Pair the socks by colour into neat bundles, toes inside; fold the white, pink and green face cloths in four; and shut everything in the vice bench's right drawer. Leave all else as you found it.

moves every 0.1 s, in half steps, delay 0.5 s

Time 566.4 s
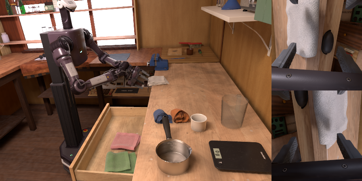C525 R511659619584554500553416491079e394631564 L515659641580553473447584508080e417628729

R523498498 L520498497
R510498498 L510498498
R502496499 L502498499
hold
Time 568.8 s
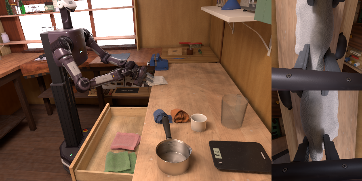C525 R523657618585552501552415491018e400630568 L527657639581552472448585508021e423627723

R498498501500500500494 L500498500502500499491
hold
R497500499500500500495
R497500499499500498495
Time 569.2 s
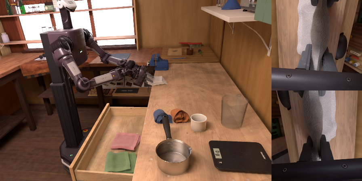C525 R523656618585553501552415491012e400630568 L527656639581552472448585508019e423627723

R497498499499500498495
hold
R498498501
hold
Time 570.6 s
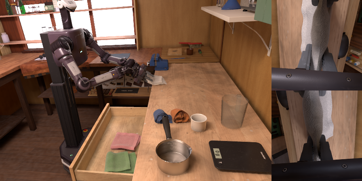C525 R523652618584554501554416491011e401629568 L526652639580554473446584508018e423627723

R482454504502500510500 L482454502503500509500
R477458502502500512500 L477456502503500509500
R472460504502500512500 L471460502502502512500
R465466504502502512500 L465464504502502512500
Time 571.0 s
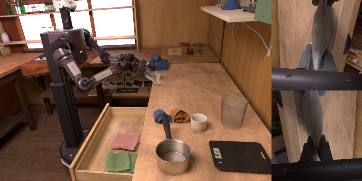C525 R521643618581558501558419491011e401629569 L524643639577558474442581508018e423627722

R459472504502502512500 L459470504502500512500
R455478504502500512500 L455478506502498510500
R453482505502500510500 L453482506501500508500
R457486505501500508500 L458488507503500508500
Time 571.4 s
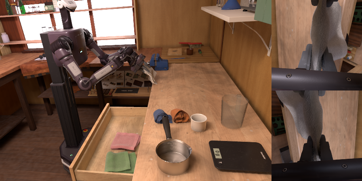C525 R516632619576565502565425490011e402631576 L519632640571565474435575510017e421630712

R463492505500500506500 L463492505502500506500
R474496503500500506500 L474494503501500504500
R482498502 L482498502501500502492
L492498501501500502492
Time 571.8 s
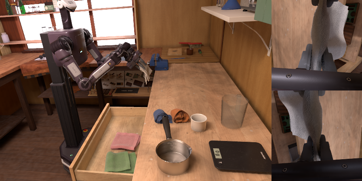C525 R508628619571570503570430489011e400633581 L511628641567570475430570511017e417634704

L496498499500500500492
hold
L498498501500500500494
L498498501500500500494
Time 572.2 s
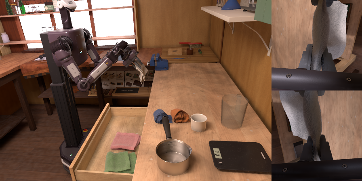C525 R501626620568573503573433489011e397635584 L504626642564573476427567511016e411636698

L498498501500500500495
hold
hold
hold
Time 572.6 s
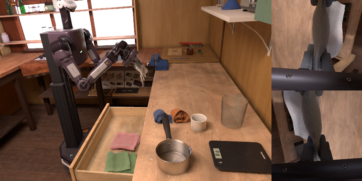C525 R501626620568574503573433489011e397635584 L504626642563574476427567511011e411636697

hold
hold
hold
hold
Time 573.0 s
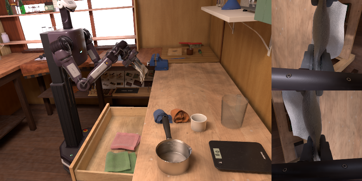C525 R501626620568573503573433489011e397635584 L504626642563574476426567511011e411636697

hold
hold
hold
hold
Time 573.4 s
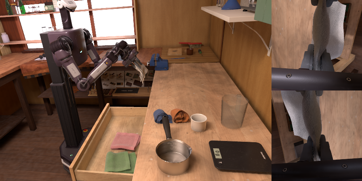C525 R501626620568573503573433489011e397635584 L504626642563574476426567511011e411636697

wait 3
B500496500
B501488500
B502479500
B502470500
B502462499
B503454499
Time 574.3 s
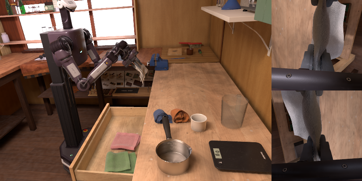C525 R501626620568573503573433489011e397635584 L504626642563574476426567511011e411636697

B504448500
B504444500
B504440499
B504438499
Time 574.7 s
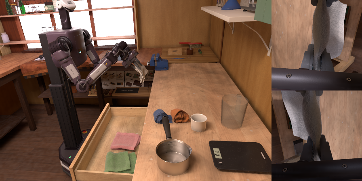C525 R500626613568574503573433489011e396635575 L504626634563574475426567511011e410636689

B504436500
B504436500
B504438500
B504442499
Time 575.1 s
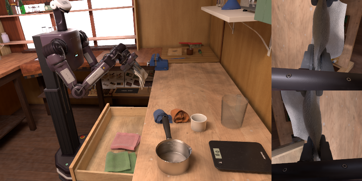C525 R498626590568573503573433489011e394635553 L502626611563574476426567511011e409636666

B503446499
B503452500
B503459500
B503466500
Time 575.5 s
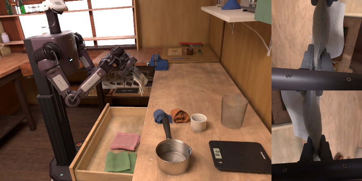C525 R496626557568573503573433488011e391635518 L499626579563574476427567511011e406636631

B502474500
B501484500
B500493500
hold
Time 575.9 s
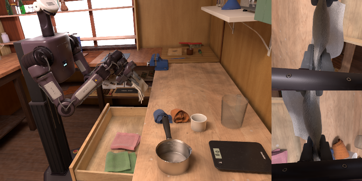C525 R494626533568573503573433488011e390635496 L497626555563574476427567512011e404636609

hold
hold
hold
hold
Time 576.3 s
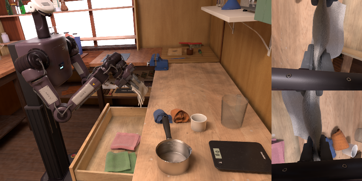C525 R493626523568573503573433488011e389635488 L497626545563574476427567512011e404636601

hold
hold
hold
R498498501500500500500
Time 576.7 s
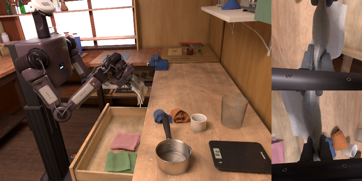C525 R493626525568573503573433488011e389635488 L497626546563574475427567511011e404636601

hold
hold
hold
hold
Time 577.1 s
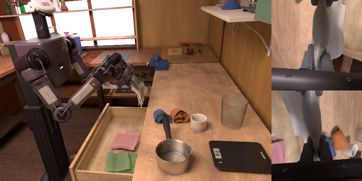C525 R493626524568573503573433488011e389635488 L497626546563574476427567512011e404636601

hold
hold
R498500501 L498500501
R498506501 L498504501
R498512501 L498512501
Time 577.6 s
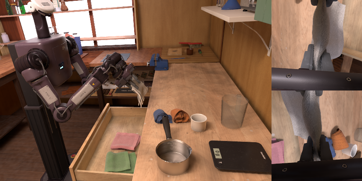C525 R493626524568573503573433488011e389635488 L497626546563574475427567511011e404636601

R498524501501500502500 L498524501501500502500
R498534501 L498534501
R498544501500500504500 L501544502501500502500
R500552500 L501550502501500502500
R503552501501498504500 L503552501501500504500
R502552499502498506500 L503552501
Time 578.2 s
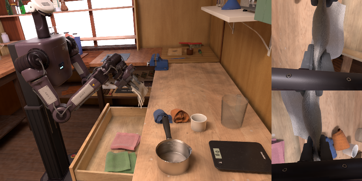C525 R493628524568573503573433488011e388635487 L497628546563574476426567512011e404636603

R502552499 L504552499500500504500
R502552499500500504500 L504552500
R504552499500500506500 L504550500501500504500
R506552500502500506500 L506550500502500506500
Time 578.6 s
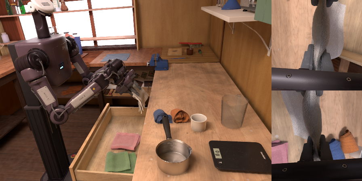C525 R494640524566575503575435489011e385636484 L497640546561575476425565512011e403636611

R508552499501500504500 L508550499
R509550497501500504500 L508550499500500504500
R510542498 L510544498
R510536498 L510536498
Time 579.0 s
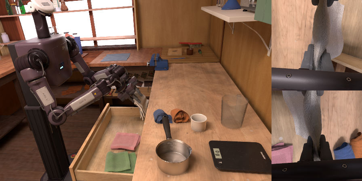C525 R495652524563577504577438489011e384637483 L499652546559577477423563512011e404635617

R508524497 L508524499
R504512499 L504514499
R500504500
R498500501
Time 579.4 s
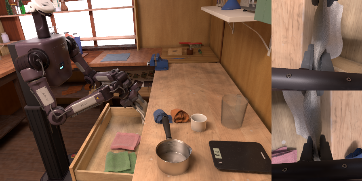C525 R498663524561579505579440488011e384637482 L501663545557579477421560512011e406635619

hold
hold
hold
hold
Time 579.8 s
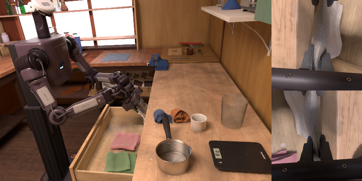C525 R499667524561579505579439488011e384636482 L503667545557579477421560512011e407634619

hold
hold
hold
R494500500 L494500500
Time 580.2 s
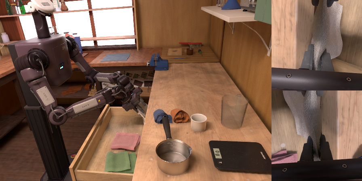C525 R499667524562579505579439488011e385636482 L503667545557579477421560512011e407634619

R487502500 L488502502
R477506502498502501500 L480506503
R471510502 L472510504
R469512503501500502500 L469512503
R469514503 L469514503
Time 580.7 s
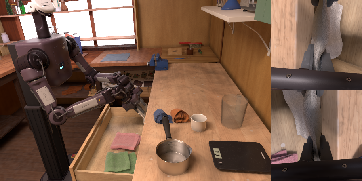C525 R499667524562579505579439488011e385636482 L503667545557579477421560512011e407634619

R469514503 L470514505
R469516503 L470516505503500501500
R471518502 L472518504
R474520503499500503500 L474518503
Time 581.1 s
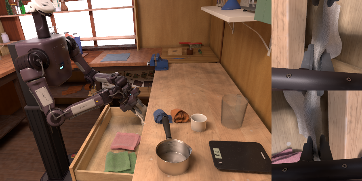C525 R494670524561579504579439488011e381637479 L497670546557579477421560512011e404635623

R474522503 L474520503501500502500
R474520503501500502500 L474522503
R473518502501500504500 L474520503499500503500
R472518504e483506506 L472518504500500504500
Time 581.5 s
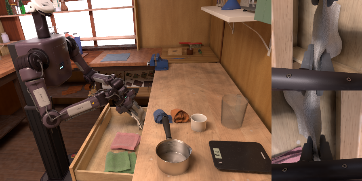C525 R488673525561579504579440487011e377637477 L492673546557579477421560513011e402635626

R470518505500502506500e483506506 L472518504502500506500
R469518503501500508500 L469518503503500508500
R469518503501500508500 L469516503501500508500
R469516503502500510500 L469516503502500510500
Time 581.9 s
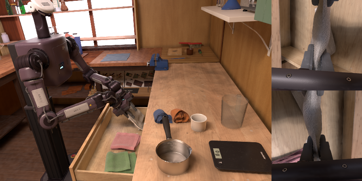C525 R482678525560580504580441488011e373637474 L486678547556580477420559513011e399634630

R475510503501500508500 L475512503501500508500
R486506503500500506500 L484506502502500506500
hold
L498500501
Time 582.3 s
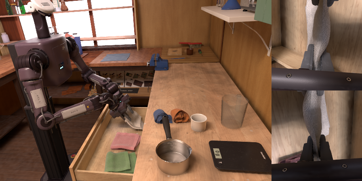C525 R476682526557582505582444487011e370638474 L480682548553582478418556513011e397635631

R497498499
hold
hold
hold
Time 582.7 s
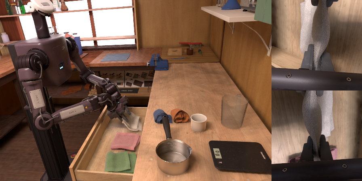C525 R472684527552585505585449487011e367639475 L476684548549585479416552514011e393636631

R494500500501500502500 L496500501499500503500
R490502502 L490502502
R484506502501500504500 L484506502500500504500
R479510501502500506500 L477510502500500506500
R477512502503500508500 L477512502501500508500
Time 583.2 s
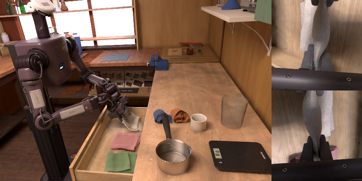C525 R472684527552585505585449487011e367639475 L476684548549585479416552514011e393636631

R479514501501500508500 L479512501503500508500
R482516502500500506500 L482516502503500508500
R484518502502500506500 L482520502500500506500
R485520501502500506500 L485520501500500504500
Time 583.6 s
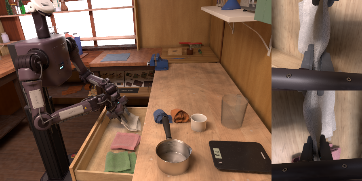C525 R470685527551586506586450487011e366639475 L474685549547586478414550513011e392636631

R490520502 L490520502501500504500
R494516500499500503500 L494516502501500504500
R496510500 L498508501
R498504501501500502500 L498504501
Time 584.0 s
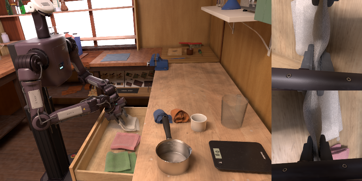C525 R465690527546588507588455486011e362640477 L469690549542588479412545514011e389637629

hold
hold
hold
R504496499501500502513 L504496499501500502512
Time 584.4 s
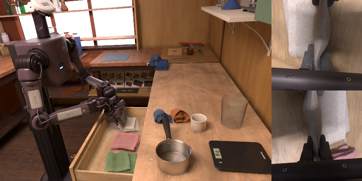C525 R464693528545589507589456486011e362640477 L468693549540589479411543514011e388638629

R510494498501502502531 L508492497501500502530
R514494497 L512490498
R516492496498500501540 L516490498500500500540
R516488498498500501540 L518490498500500500540
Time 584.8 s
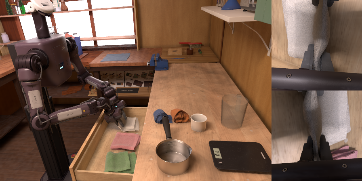C525 R464693528545589507589457486011e362640478 L468693549540589479411543514011e388637629

R517488500500500500533 L516492498500500500539
L508494497
R500496500500500500509 L500496500500500500515
R492496501501500502500 L492496501501500502500
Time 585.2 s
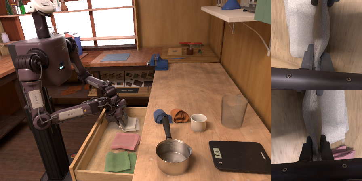C525 R467692527544590507589457486028e364640480 L471692549540589479411543514021e390638627

R484496502501500504506 L484496502501500504506
R477498502501500504500 L477496502501500504500
R477498502500500504506 L475498503500500506506
R477498502500500506500 L476498505500500506500
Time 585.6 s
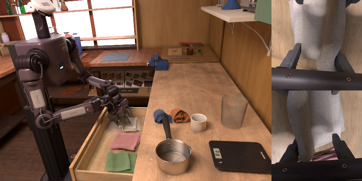C525 R470691527544590507589457486066e365640481 L473691548539590479411543514065e391638625

R475496503502500506504 L477498502502500506505
R477498502501500504500 L479498501501500504500
R482498502500500504503 L480496503501500504500
R484498502500500504500 L484498502
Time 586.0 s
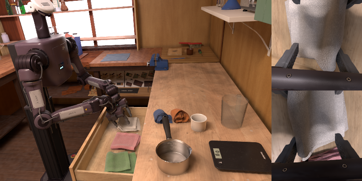C525 R466690527541591508590460485077e363641482 L470690549537591480409540514076e389639625

R488498502 L489498500499500503500
R494498500501500502500
L496498501501500502503
L498500501
